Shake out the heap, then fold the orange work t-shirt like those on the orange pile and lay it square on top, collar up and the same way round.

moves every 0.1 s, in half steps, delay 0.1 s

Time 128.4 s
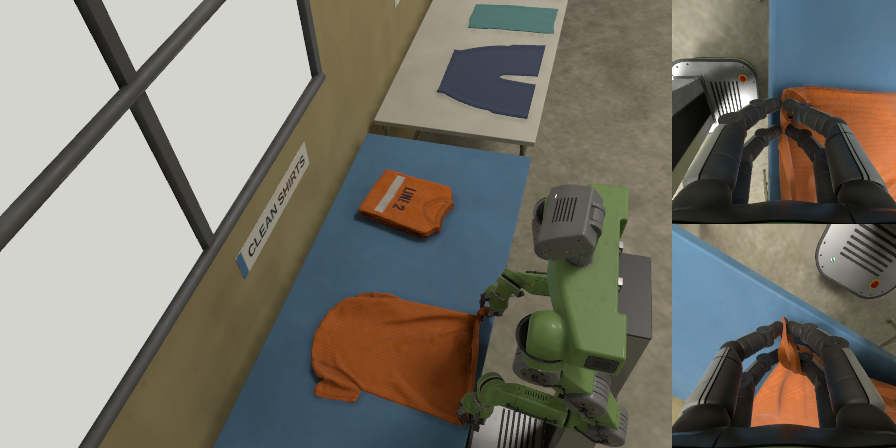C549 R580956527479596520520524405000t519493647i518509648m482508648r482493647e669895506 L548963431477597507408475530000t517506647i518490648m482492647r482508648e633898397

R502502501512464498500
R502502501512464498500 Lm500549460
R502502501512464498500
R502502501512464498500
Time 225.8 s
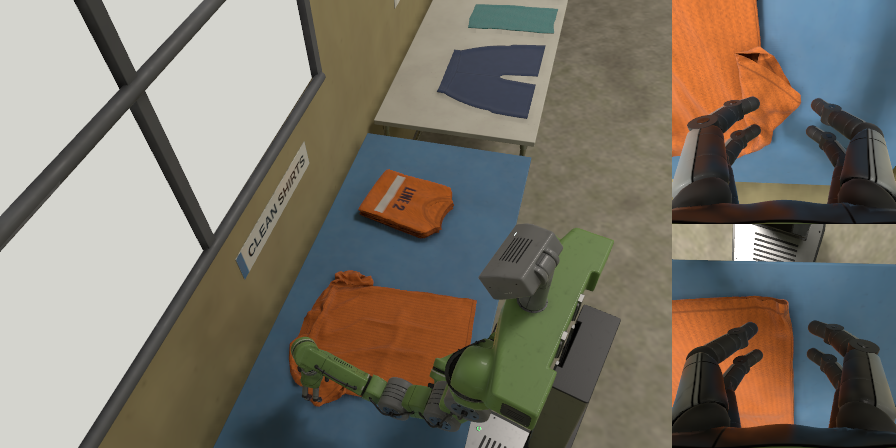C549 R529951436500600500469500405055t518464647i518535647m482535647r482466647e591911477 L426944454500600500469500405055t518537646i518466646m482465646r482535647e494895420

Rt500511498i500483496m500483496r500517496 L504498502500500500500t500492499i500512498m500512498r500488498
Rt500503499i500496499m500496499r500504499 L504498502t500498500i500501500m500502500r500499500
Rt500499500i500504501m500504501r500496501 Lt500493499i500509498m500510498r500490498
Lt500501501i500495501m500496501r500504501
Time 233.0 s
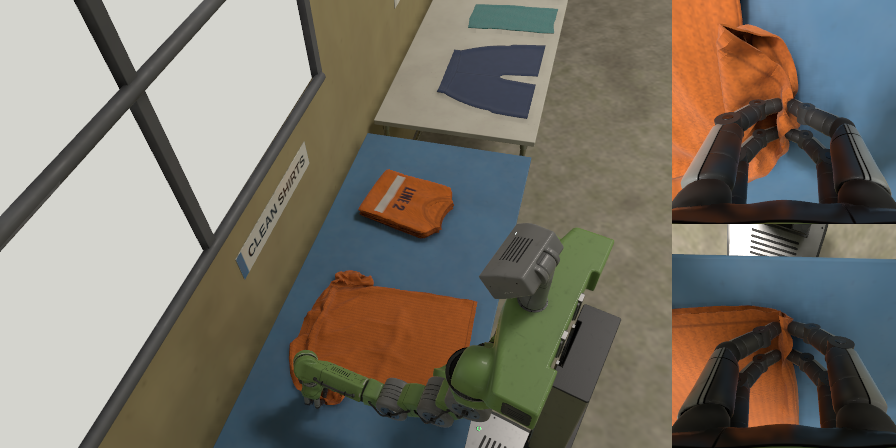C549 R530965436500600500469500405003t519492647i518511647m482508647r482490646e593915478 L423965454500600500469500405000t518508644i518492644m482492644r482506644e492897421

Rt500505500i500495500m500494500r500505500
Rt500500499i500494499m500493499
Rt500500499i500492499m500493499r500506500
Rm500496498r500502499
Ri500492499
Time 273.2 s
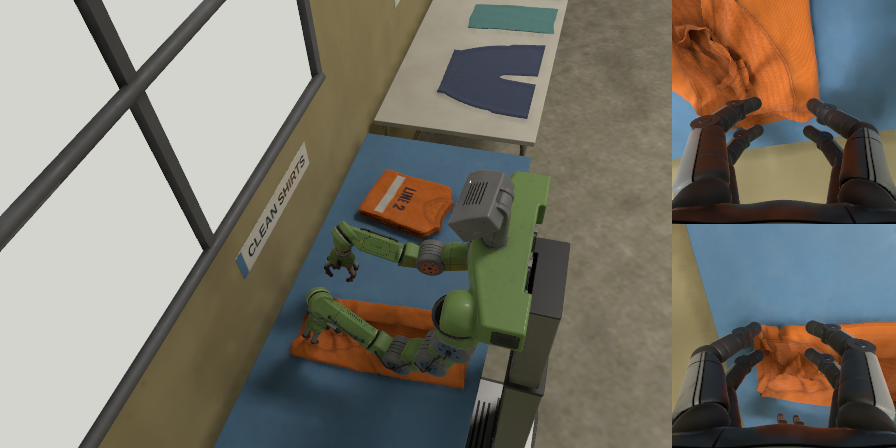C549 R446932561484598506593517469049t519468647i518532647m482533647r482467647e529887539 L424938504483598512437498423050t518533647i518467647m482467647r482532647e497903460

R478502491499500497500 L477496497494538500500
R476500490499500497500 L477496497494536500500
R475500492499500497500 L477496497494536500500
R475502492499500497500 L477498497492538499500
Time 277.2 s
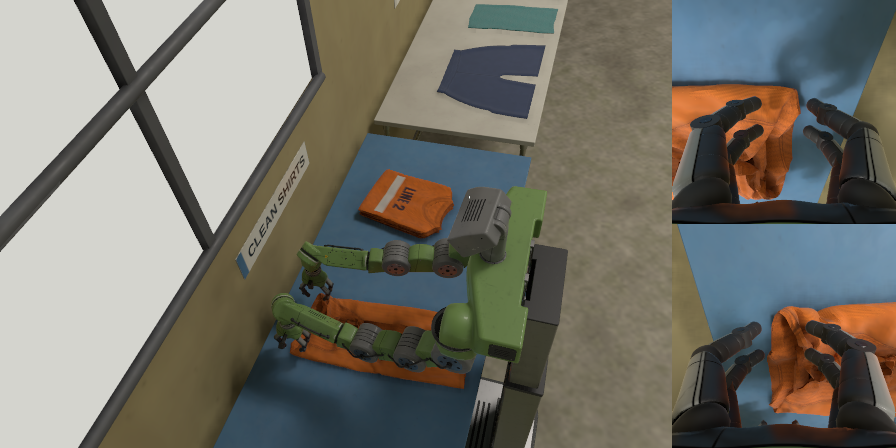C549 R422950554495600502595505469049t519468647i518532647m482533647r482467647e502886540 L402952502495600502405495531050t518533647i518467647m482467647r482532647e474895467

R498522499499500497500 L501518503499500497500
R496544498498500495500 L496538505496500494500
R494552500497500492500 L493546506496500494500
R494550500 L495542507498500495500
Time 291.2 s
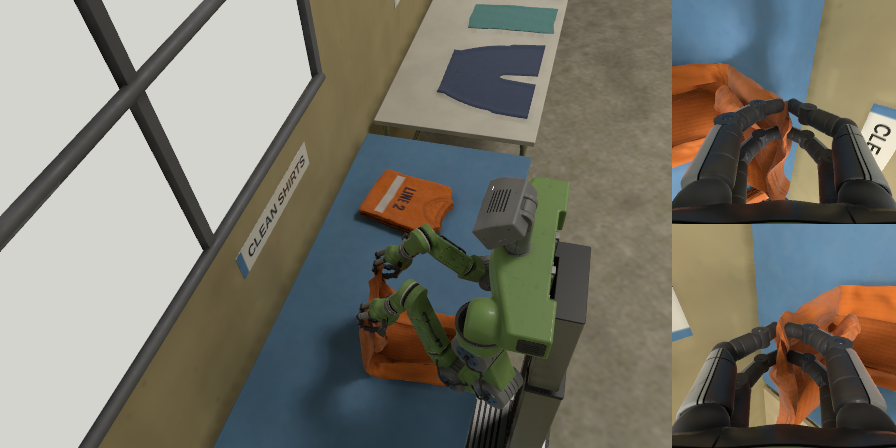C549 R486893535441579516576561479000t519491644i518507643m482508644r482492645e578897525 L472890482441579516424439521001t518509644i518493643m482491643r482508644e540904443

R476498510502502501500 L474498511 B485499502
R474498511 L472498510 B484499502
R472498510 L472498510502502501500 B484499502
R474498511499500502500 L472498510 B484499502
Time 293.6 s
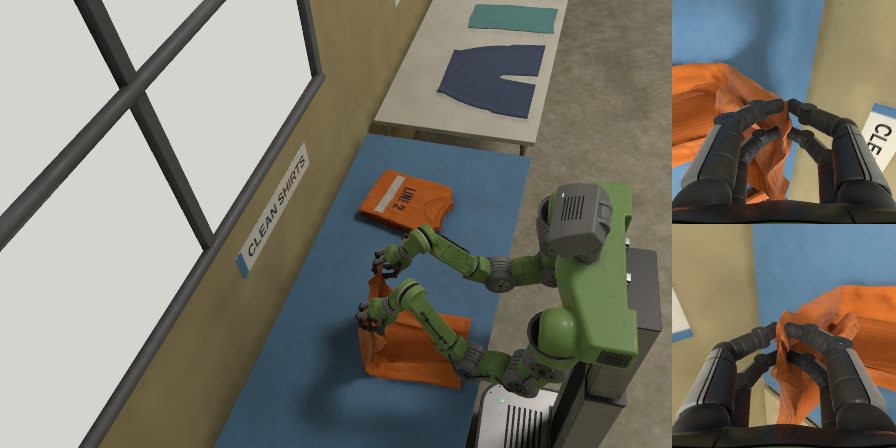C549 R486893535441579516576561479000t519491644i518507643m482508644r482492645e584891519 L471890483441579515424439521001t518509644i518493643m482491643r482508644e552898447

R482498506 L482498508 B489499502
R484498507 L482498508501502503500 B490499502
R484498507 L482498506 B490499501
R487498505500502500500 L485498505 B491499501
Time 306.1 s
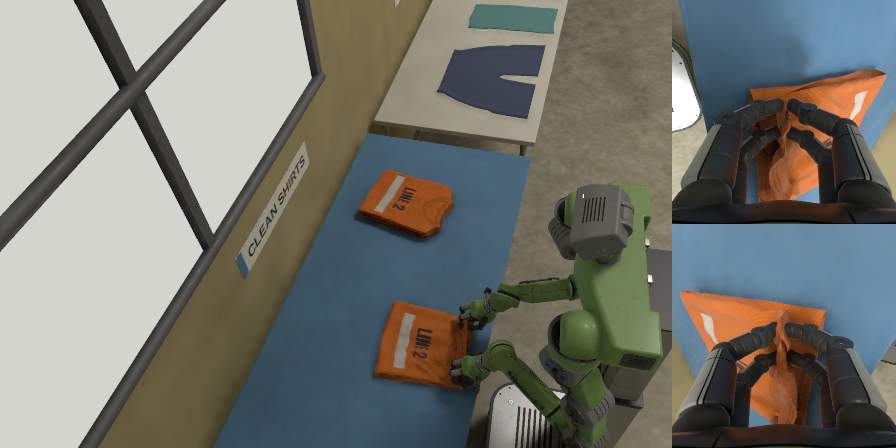C549 R557959517452587513584550478002t519489645i518507644m482509644r482491645e662908517 L543959464452587513416451523002t518511644i518492643m482490644r482509644e621918399

R500504500492500473500t499490502i500514503m500512503r500487502 L500504500492502473500t500510503i500486504m500489503r500513503
R500502500493500471500t499495502i500508502m500507502r500493502 L500504500493500471500t500505501i500493501m500493501r500507501
R500504500493502471500t500497500i500504501m500504500r500496500 L500504500493500471500i500497500m500497500r500503500
R498504499493502471500r500499500 L498504499493500471500r500501500
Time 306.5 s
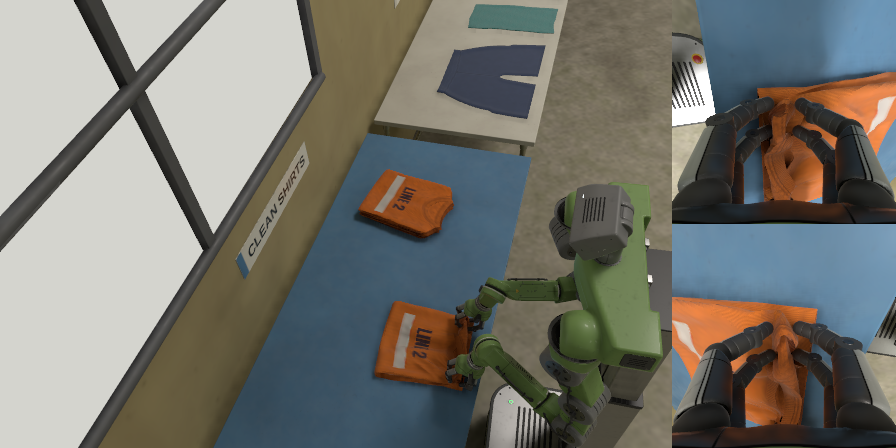C549 R558960516471595508592530475024t518480647i518520647m482519647r482480647e651910515 L544960463471595508408470526024t518520647i518480647m482480647r482520647e615920409

R501504498493500471500 L500504500493502471500
R503502499494500474500 L503504499492502473500
R510502496496502483500 L510502498
R520500493 L519500495498500495500
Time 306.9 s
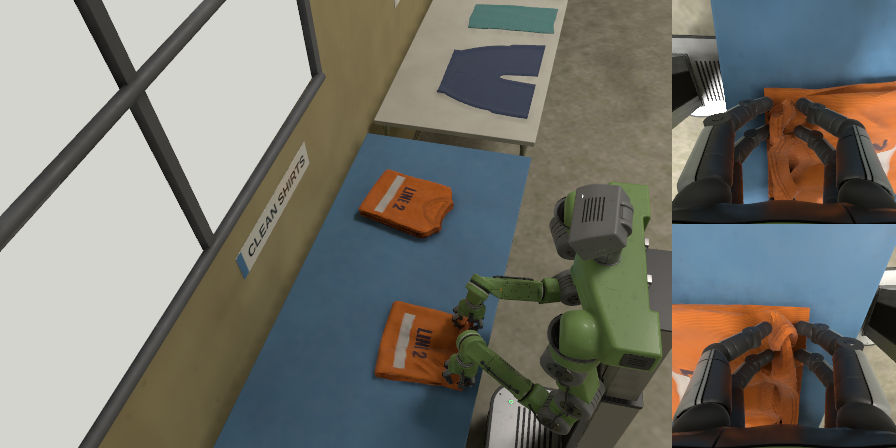C549 R559961516490600503596510473024t519480646i518520647m482520647r482480647e641909514 L544961463491600503404490528024t518520647i518480647m482480647r482520647e608920415

R527500492 L525500491
R529498493 L527498492
R526500494 L525500493
R525500493 L523500492
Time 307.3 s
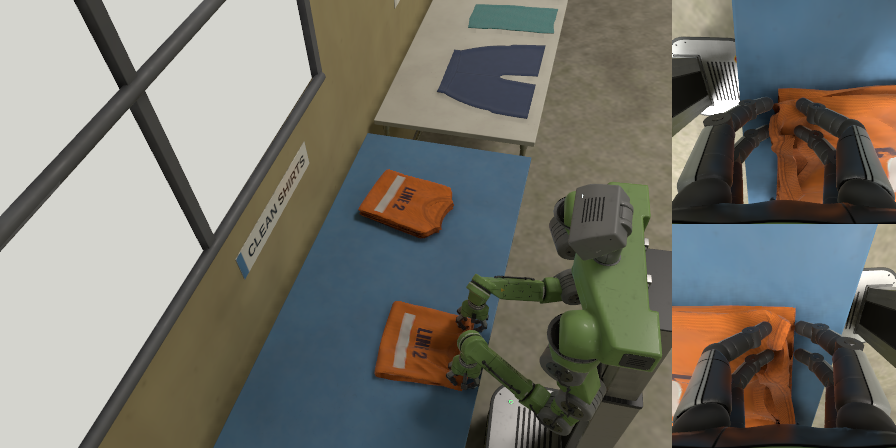C549 R564961515492600503596509472025t519479647i518520647m482520647r482480647e646909514 L549961462491600502404491528024t518520647i518480647m482480647r482521647e611920413

R523502492 L523502492
R522500494 L522500494
R525500493 L523500492
R525498493t500497500i500503500m500503500r500497500 L522498494t500503500i500497500m500497500r500502500
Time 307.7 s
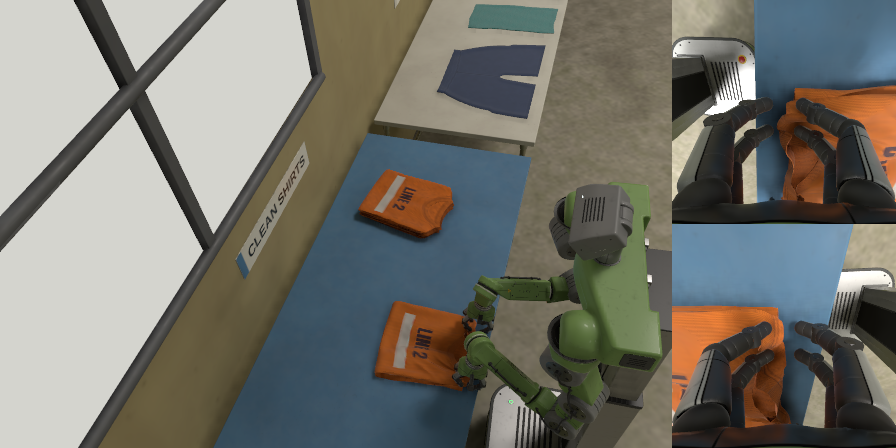C549 R569961513492600503596509472025t519479647i518520647m482520647r482480647e651908515 L554961460492600502404491528024t518520647i518480647m482480647r482521647e615919409

R515486495498500495500 L512486496500500496500r500503500
R503472499498500490500 L503472499498500490500r500502500
R496464500496500490500t500497500i500504500m500504500r500496500 L497464501496500488500t500504500i500496500m500496500r500504500
R493466501496500490500r500497500 L495466502496500490500t500502500i500497500m500498500r500502500
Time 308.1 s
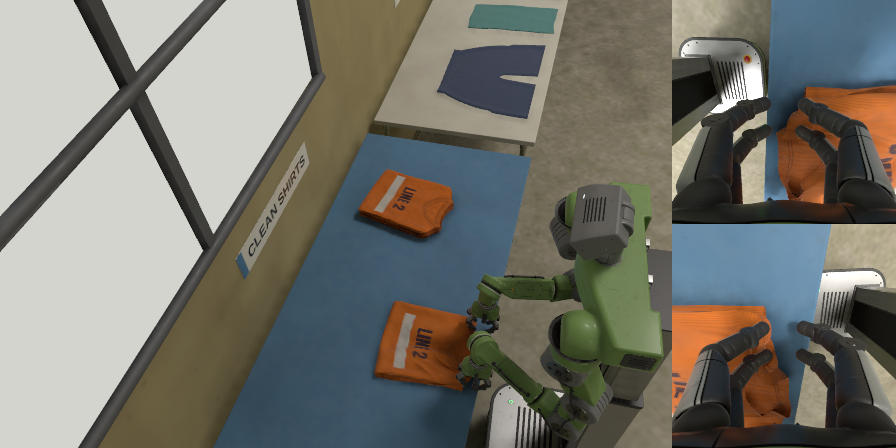C549 R571957512496600502596505472030t519476647i518523647m482523647r482477647e649906514 L556957460496600501404496528030t518523647i518477647m482477647r482523647e613918411

R490476504499500493500t500495500i500506500m500506500r500495500 L490476502499500493500t500505500i500494500m500495500r500506500
R487488505t500498500i500502500m500503500r500498500 L485488505t500502500i500498500m500498500r500502500
R487492505t500494500i500506500m500506500r500494500 L484492507t500506500i500494500m500493500r500507500
R486494507t500498500i500502500m500502500r500497500 L484494507t500502500i500498500m500498500r500502500
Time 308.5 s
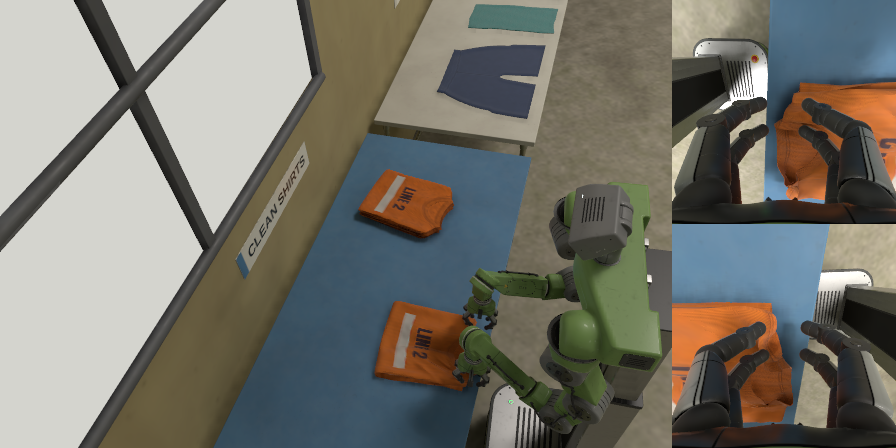C549 R569953513500600500596500472039t519472647i518527647m482528647r482473647e644905514 L554953461500600500404500528039t518528647i518473647m482473647r482527647e609916415

R484494507t500493500i500507500m500507500r500493500 L483494504t500507500i500493500m500493500r500507500
R484494507t500498500i500502500m500502500r500498500e489502500 L483494504t500502500i500498500m500498500r500502500e489488511
R484492507t500493500i500507500m500507500r500493500 L482494506t500507500i500493500m500493500r500507500
R485494505i500506500 L485494505i500494500m500494500r500506500
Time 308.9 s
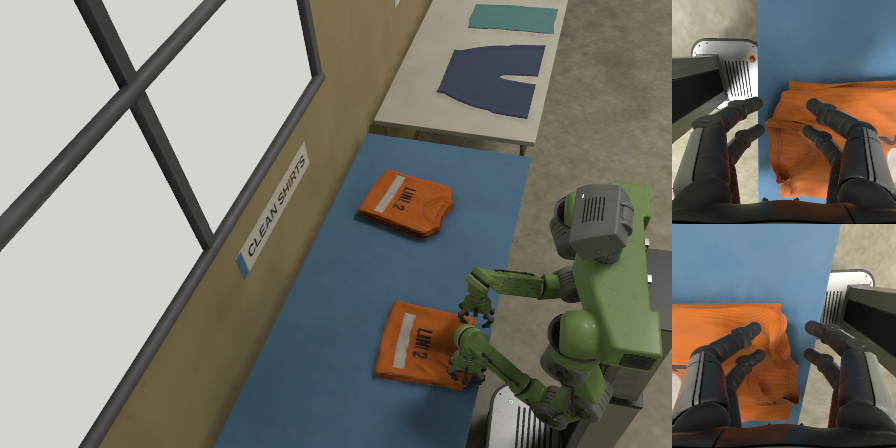C549 R565952515500600500596500472049t519467647i518532647m482533647r482468647e641905514 L550952462500600500404500528049t518533647i518468647m482468647r482532647e606915417

R492496503m500505500 L492496503
hold
hold
hold
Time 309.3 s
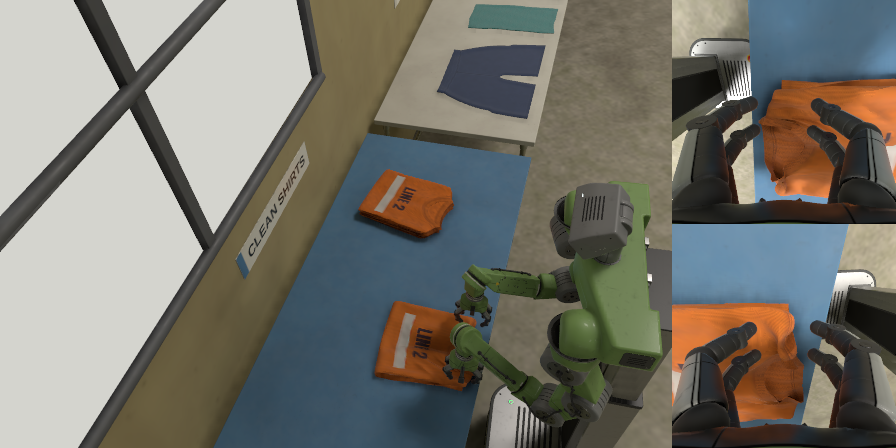C549 R564951516500600500596500472059t519462647i518538647m482537647r482463647e639905514 L548951463500600500404500528059t518537647i518462647m482462647r482538647e605914418

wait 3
R503500499
hold
hold
R501498498
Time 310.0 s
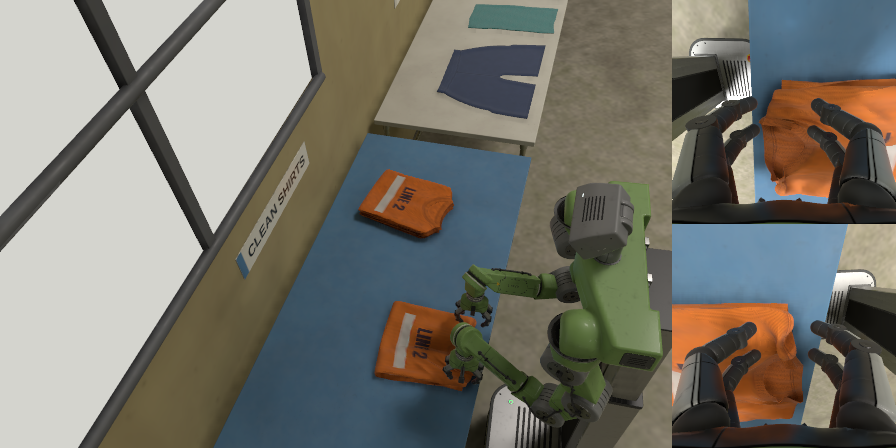C549 R564951515500600500596500472059t519462647i518538647m482538647r482463647e639905514 L548951462500600500404500528059t518538647i518462647m482462647r482538647e605914418

R501502498t500499500i500501500m500501500r500498500 L501502498t500502500i500498500m500498500r500502500
R499516497500500504500 L500518500500500504500e510506491
R496534498502500510500t500498500i500502500m500502500r500498500e506510500 L499534502502500510500t500502500i500498500m500498500r500502500e519512484
R497542497504500512500e513502501 L501542503504500512500t500502500i500498500m500498500r500502500e524516479
R499540497504500512500r500499500 L501538503504500512500
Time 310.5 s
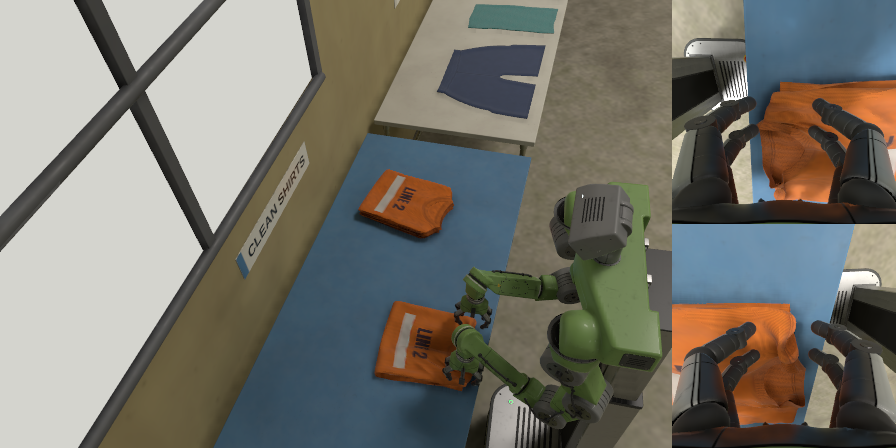C549 R563956515496600501596504472062t519461647i518539647m482539647r482461647e642906514 L547956463496600501404496528063t518539647i518460647m482461647r482539647e608917415

R501532498502500510500 L502530501502500510500
R500522500 L502520501
R500518500 L502518501
R502516501 L500516500
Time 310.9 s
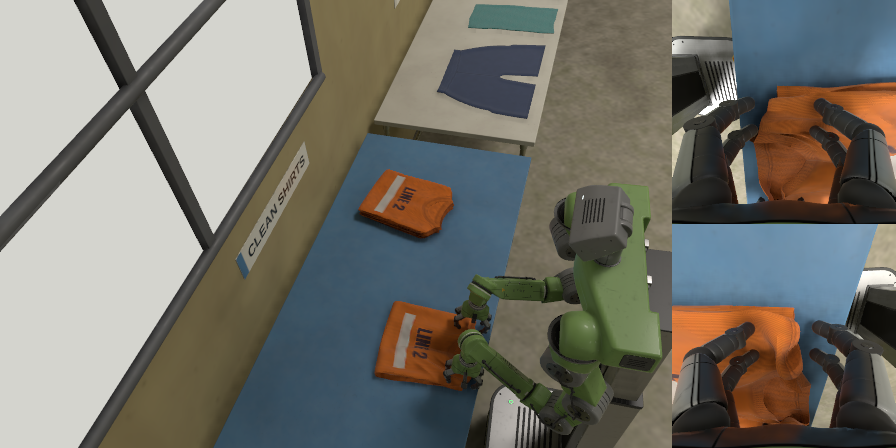C549 R563963515491600503596510472063t519460647i518540647m482539647r482461647e645908514 L548962463490600502404490528065t518541647i518459647m482460647r482541647e611918413

R502508501 L501510498
hold
Rr500499500
hold
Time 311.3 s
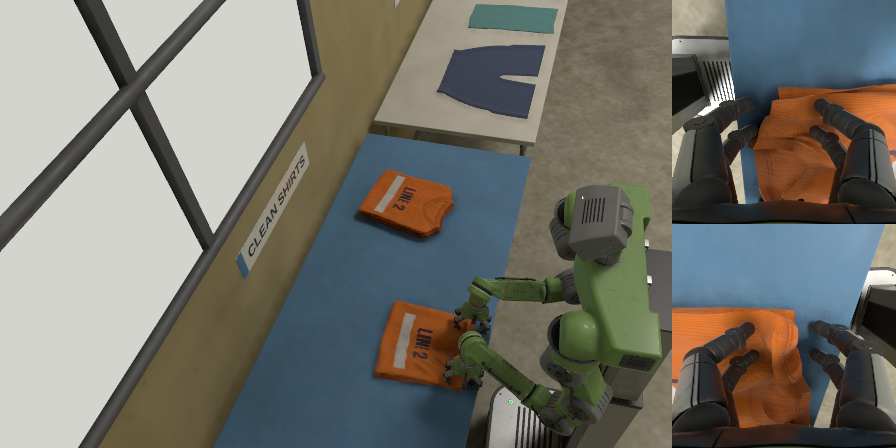C549 R563964515490599503596510473063t519460647i518540647m482539647r482460647e645908514 L548964463490599503404490528065t518541647i518459647m482460647r482541647e611918413

hold
Ri500501499
Lm500499500
Rt499499500
R501502498r500499500
Rt499500500i500499501m500499500r500501500 L500502500i500501500m500501500
R500504500t500508499i500489499m500489499r500511499 Lt500492499i500511499m500511499r500489499
Rt501517497i500476496m500476495r500524495 L498502499t500483497i500524495m500524495r500476495
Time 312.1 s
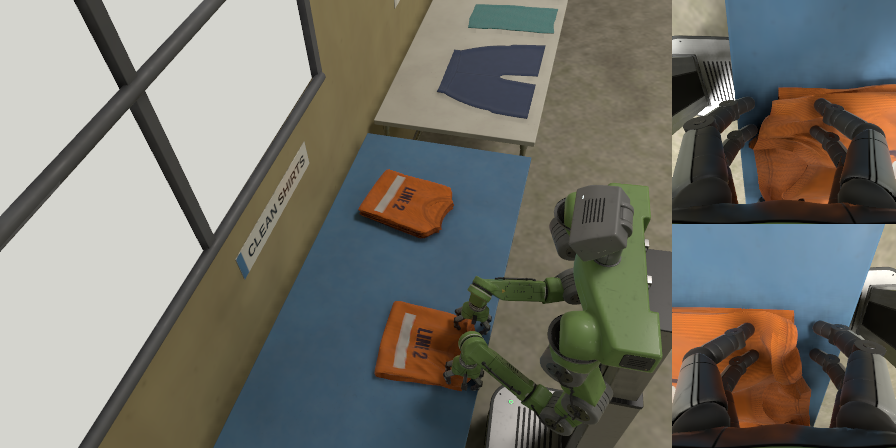C549 R562964515490599503596510472061t518461646i518538646m482537646r482462646e645908514 L548964463490599503405490528062t518540647i518461647m482461647r482540647e611918413

R498504499t501530492i500460487m500460487r500541487 L497502501t500471492i500540487m500540487r500459487
Rt500532489i500459483m500459482r500543482 L497502501501500498500t500469490i500540484m500540484r500458484
R500502500t500520494i500476491m500477491r500525491 Lt500481495i500522493m500523493r500476492
R499502502t500509499i500492499m500490498r500512497 L497500501t500493500i500505500m500510498r500489498
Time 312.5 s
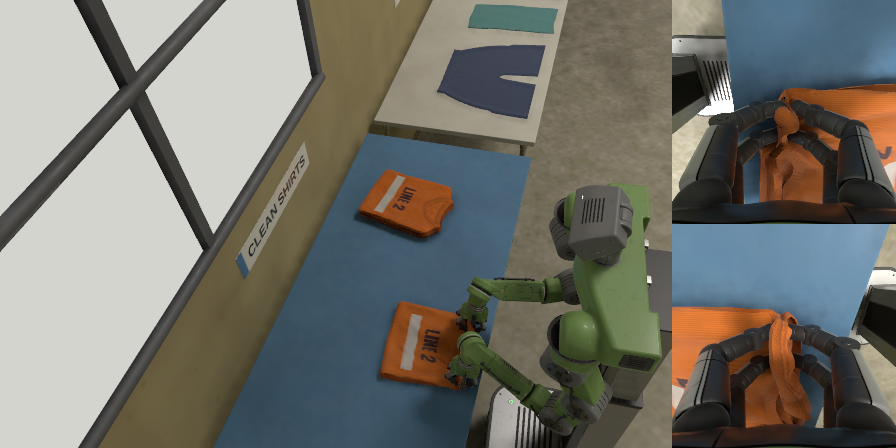C549 R562964515490599503596510473004t518486641i518506638m482508639r482490639e645908514 L547964463491600503404490528001t518512640i518496637m482490640r482510640e610918413

R499504502499500497500t500502501i500500503m500498502r500504501 L497502501498500499500t500501502i500496504m500502501r500498501
Rt500494503i500510505m500509505r500492504 Lt500508503i500487506m500492504r500508504
R497504501t500485504i500520506m500519506r500482505 L496504500t500517504i500476507m500482505r500519505
Rt500489504i500516505m500515505r500485505 Lt500511504i500483506m500488504r500514505
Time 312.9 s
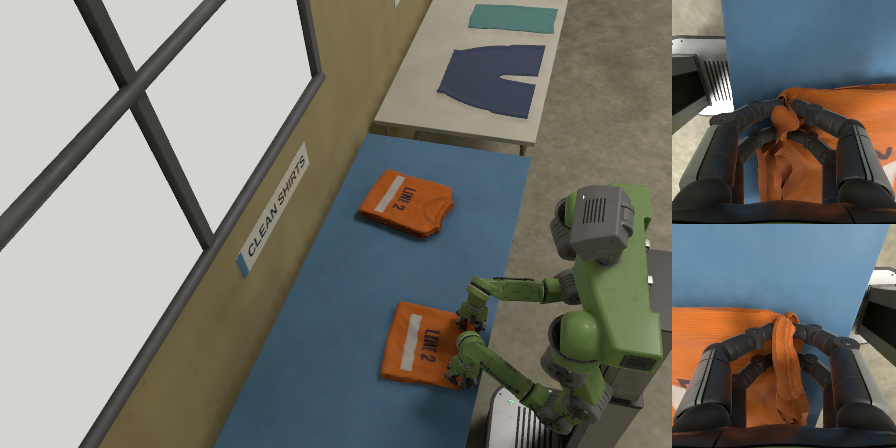C549 R562964515491600502596509472017t518482644i518516644m482516644r482485643e643908514 L547964463491600502404491528019t518519644i518484644m482482645r482516643e610919414

R497504501t500488503i500514503m500512503r500484504 L496502500t500511503i500488503m500488503r500515504
R497504501t500494503i500502501m500502501r500490503 L496502500t500504502i500498501m500498501r500510503
R497506501 L496504500t500498500i500506499m500505499r500499501
R497506503t500506499i500490498m500490498r500507499 L496504500t500489497i500516495m500517495r500487497
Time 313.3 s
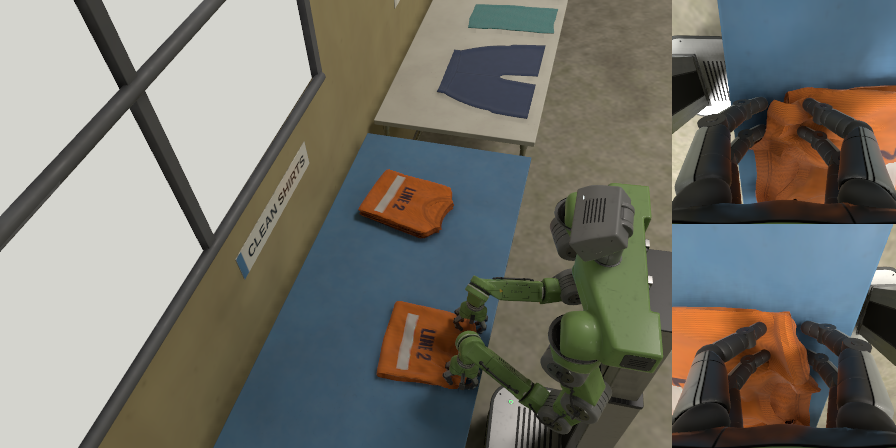C549 R561964515491600503596510472037t518473647i518526647m482525647r482474646e643909514 L546964464491600503404491528036t518528647i518475647m482474647r482525646e609919414

R497506503t500519493i500475491m500474490r500526491 L496504500t500478492i500530488m500531488r500471489
R497508501t500530487i500462481m500461480r500540481 L496506500t500469485i500540477m500540477r500459477
R497506501t500531484i500461476m500461475r500541475 L496504500t500474487i500533480m500534480r500464479
Rt500519491i500477488m500475486r500528485 Lt500484494i500519491m500523489r500476488
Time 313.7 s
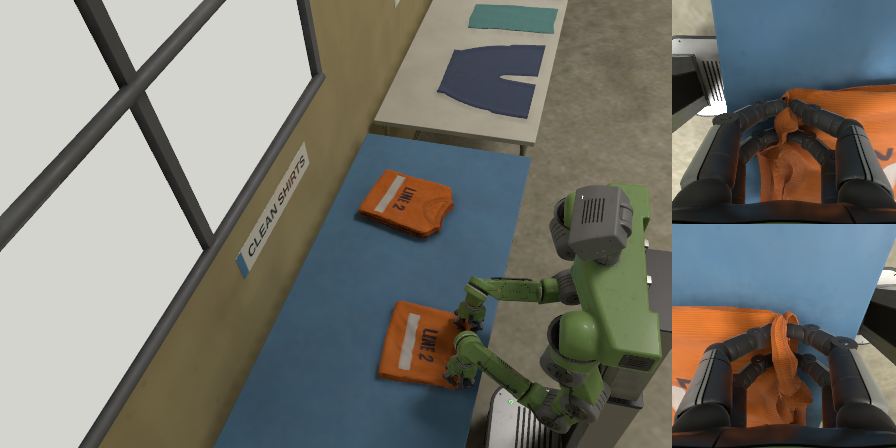C549 R560964516491600503596510473002t518488642i518506640m482508641r482490641e642909514 L545965464491600502404491528000t518511642i518495640m482492641r482509641e609919415

Rt500513496i500485495m500482493r500520492 Lt500491497i500511496m500515495r500484494
Rt500507499i500493499m500490498r500512497 L500502500t500495499i500505499m500509498r500491497
Rt500511496i500488495m500485494r500516493 Lt500493498i500508498m500511497r500488496
Rt500510497i500489496m500486495r500515494 Lt500494499i500506499m500510497r500490497
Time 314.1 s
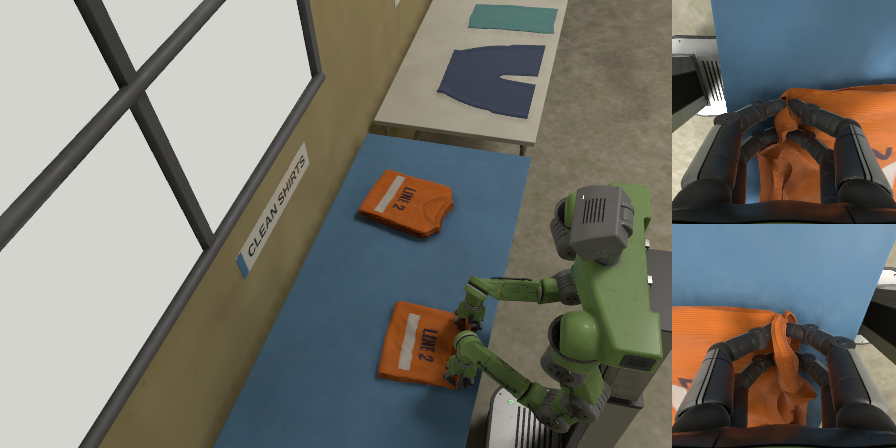C549 R560964516491600503596510472003t518488644i518507642m482508643r482490643e642909514 L545964464491600503404491528001t518512644i518495642m482491643r482509643e608919415

Rt500512495i500487494m500484493r500518492 Lt500491497i500511496m500514494r500485494
Rt500518491i500479489m500476487r500526486 Lt500482491i500521488m500525486r500474486
Rt500523487i500472483m500470481r500532480 Lt500478488i500527483m500531482r500469481
Rt500528484i500466477m500464475r500538474 Lt500473484i500533476m500537475r500463474
Rt500528483i500466476m500463474r500539473 Lt500472482i500534474m500538473r500462472
Rt500528482i500465475m500463473r500539472 Lt500472482i500535474m500538473r500461472
Rt500528482m500462473
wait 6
R496496500500500500500 L493492501501500503500
R490484502501500503500 L486480503500500504500
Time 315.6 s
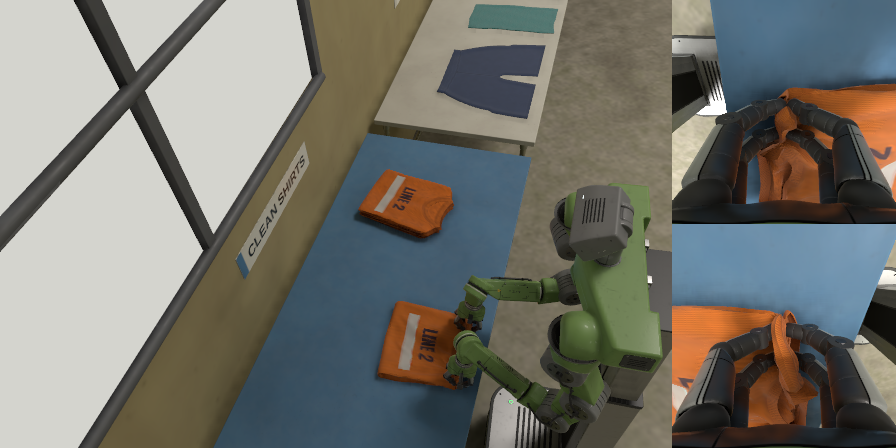C549 R559964516491600503596510472001t518489644i518506642m482508643r482491644e641909514 L545964464491600503404491528000t518511644i518495642m482491643r482508643e608919415

R485474505502500505500 L483472504501500507500
R482470506501500507500 L483470504501500507500
R483470504501500507500 L485470505502500505500
R485470505501500507500 L483470504501500507500
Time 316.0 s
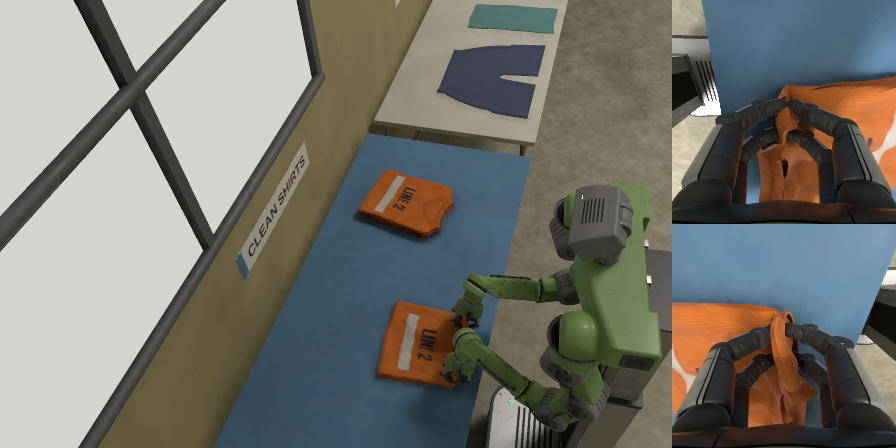C549 R556959517487599504595514473001t518489644i518506642m482508643r482491644e640908514 L541959465487599504405486528000t518511644i518495642m482491643r482508643e607918417

R485470505501500507500 L483470504501500507500
R485472505502500505500 L485470505501500507500
R486470503504500506500 L485470505501500507500
R486472503501500507500 L488472504502500505500
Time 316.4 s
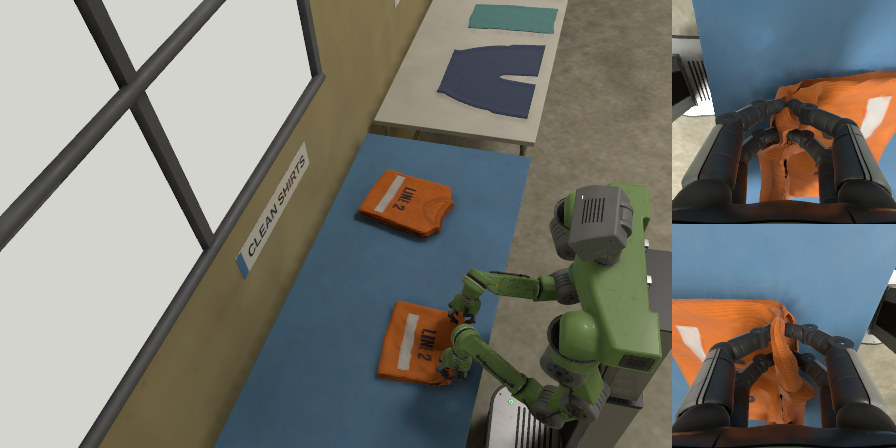C549 R552952518483598505595518473001t518489644i518506642m482508643r482491644e638907514 L537952466482598505406481527000t518511644i518495642m482491643r482508644e605917418

R493484501500500504500 L493482501
R497494501
hold
hold
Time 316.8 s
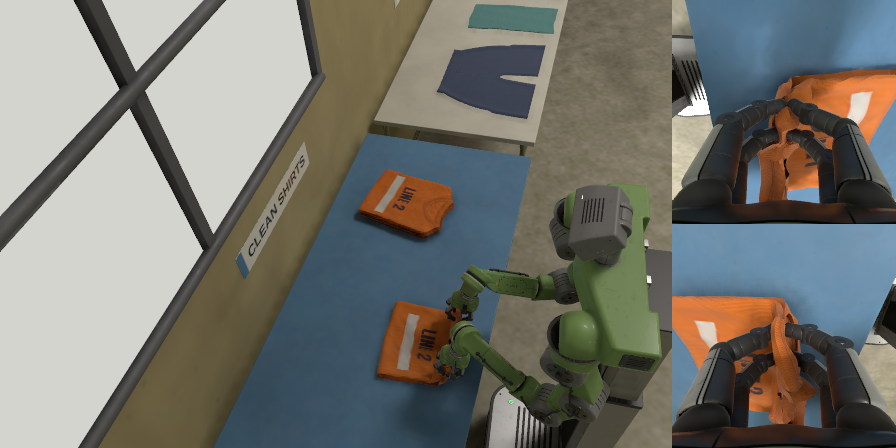C549 R550949518480598506594521473001t518489644i518506642m482508643r482491644e638907514 L536949466480598506406480527000t518511644i518495642m482491643r482508644e604917419

hold
hold
hold
L503500499
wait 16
R488482504502500505500 L486482503502500505500
R471464507502500510500 L471466507502500510500
R463458511502500510500e470508500 L463458511504500512500e487494510
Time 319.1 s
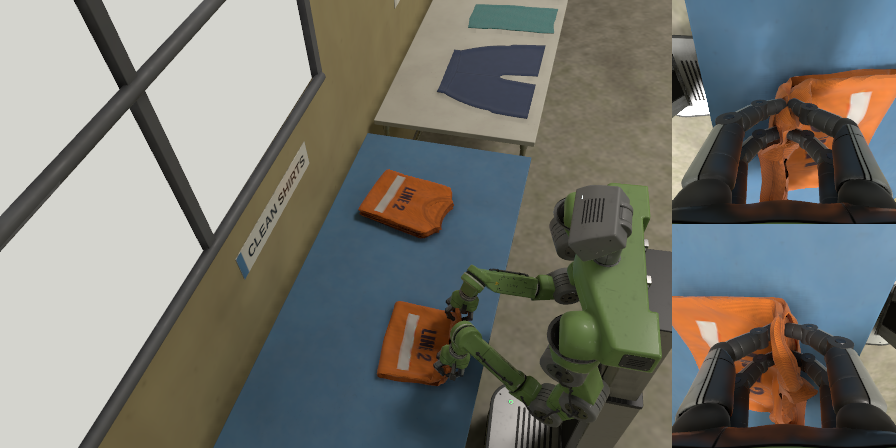C549 R548947519478597506594523473001t518489644i518506642m482508643r482491644e636906514 L533947467478597507407477527000t518511644i518495642m482491643r482508644e602916420

R463460511504500510500 L463458511504500512500
R464460509504500512500 L464460509502498510500
R464458509502500512500t501529482 L464460509502498510500
R466458510502500510500i500466476 L464458509504500512500
